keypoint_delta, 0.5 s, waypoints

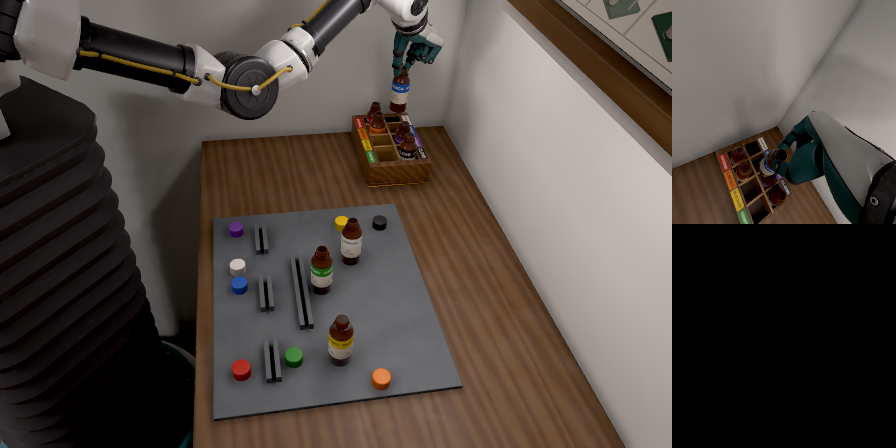R 153 510 1043, -16 98 15, 69 0 72, 7, tips 15 31 124, 16 60 126, 7 45 63, -10 42 56, -22 41 51. Base. Camera 735, 2 67 74, 100 -3 0

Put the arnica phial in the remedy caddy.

R506553522510501511504500498t501514496i502486495m500500500r500500500l501499501 B500500500
